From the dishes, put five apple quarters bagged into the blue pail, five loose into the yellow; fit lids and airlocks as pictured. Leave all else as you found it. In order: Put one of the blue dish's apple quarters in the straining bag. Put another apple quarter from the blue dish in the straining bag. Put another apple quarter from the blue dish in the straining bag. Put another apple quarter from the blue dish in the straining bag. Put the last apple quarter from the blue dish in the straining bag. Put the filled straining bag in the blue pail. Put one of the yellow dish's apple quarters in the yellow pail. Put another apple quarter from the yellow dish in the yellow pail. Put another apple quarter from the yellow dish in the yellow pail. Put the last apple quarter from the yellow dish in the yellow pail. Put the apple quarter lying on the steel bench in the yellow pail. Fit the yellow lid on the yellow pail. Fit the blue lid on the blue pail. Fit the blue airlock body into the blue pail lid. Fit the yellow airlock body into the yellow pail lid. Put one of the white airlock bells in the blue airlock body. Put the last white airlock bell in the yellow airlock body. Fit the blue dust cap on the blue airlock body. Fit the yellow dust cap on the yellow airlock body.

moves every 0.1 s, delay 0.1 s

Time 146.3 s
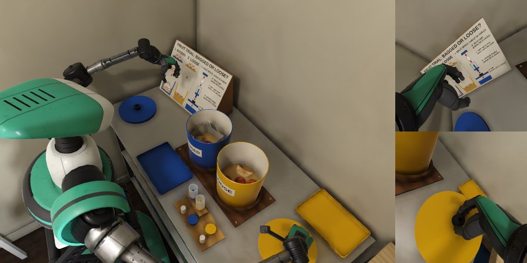C549 R581757344500600500559500581025t515526624i523567626m506566624r490541557l479541552e492703292 L466718521500600501427501432047t516484624i524422625m506422625r490460566l479460559e370700500

R495469511500500500500t502517496 L477521503499502500500t499500500i500501500m500501500e466419487
R496472510t502518495i499488497m500492498 L478519505
R496473510 L477520506i500499500
R496466513 L473523507499500500500t500501500
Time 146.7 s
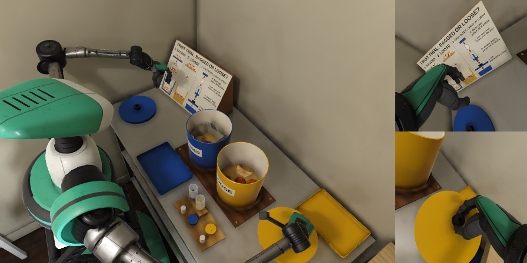C549 R579744348500600500559499581024t515526624i524567625m506565624r490543556l478542551e492699290 L456727522500600501425500433045t515483624i524424625m506423625r490460566l479460559e354671495

R493452518 L463532509499501500500
R490443526 L454540511
R486443534 L450543511500501500500
R482453543499500500500e511485515 L450544510500502500500
